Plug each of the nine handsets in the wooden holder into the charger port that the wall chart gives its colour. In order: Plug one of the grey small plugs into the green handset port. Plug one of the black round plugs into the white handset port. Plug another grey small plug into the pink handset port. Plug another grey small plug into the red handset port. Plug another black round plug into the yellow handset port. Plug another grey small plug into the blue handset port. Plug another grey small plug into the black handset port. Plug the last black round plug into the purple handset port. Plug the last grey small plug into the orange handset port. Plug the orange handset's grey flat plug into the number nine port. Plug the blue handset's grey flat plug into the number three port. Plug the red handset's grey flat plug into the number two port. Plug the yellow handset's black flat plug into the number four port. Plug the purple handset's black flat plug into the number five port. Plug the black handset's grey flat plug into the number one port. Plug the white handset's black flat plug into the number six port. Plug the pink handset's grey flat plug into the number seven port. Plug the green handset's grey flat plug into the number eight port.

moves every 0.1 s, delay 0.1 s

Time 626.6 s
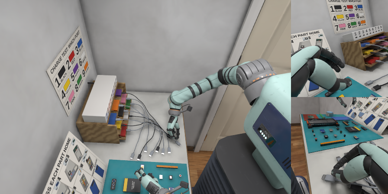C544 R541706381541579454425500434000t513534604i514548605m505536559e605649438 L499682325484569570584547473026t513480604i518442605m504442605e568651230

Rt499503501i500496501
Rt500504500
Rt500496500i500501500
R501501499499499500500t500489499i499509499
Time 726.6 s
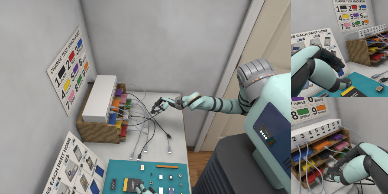C544 R509670401424556468462501593004t513528605i514550606m506537553e621670402 L499682312484569570584547473026t513480604i518442605m504442605e571646220

R473484513501515499500e455514492
R471487511500514500500e453511492
R471491508500513500500e454507494
R471494506501513500500e457504492
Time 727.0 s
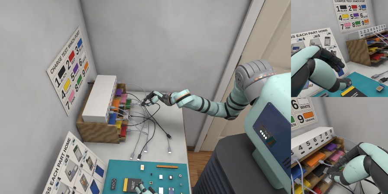C544 R496665407419557485482501598004t513528605i514550606m506537553e602674399 L499682312484569570584547473026t513480604i518442605m504442605e571646220

R470497504501511500500e459503489
R470499502500509500500e462501487
R469500502500508500500e464499487
R470500502500507500500e466496489
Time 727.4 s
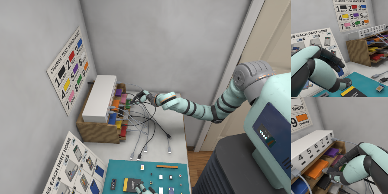C544 R482665409418558497497500600004t513528605i514550606m506537553e585675394 L499682312484569570584547473026t513480604i518442605m504442605e571646220

R473501501500506500500e470495491
R476502501499505500500e474495493
R479503501499503500500t502509498
R483504501499502500500
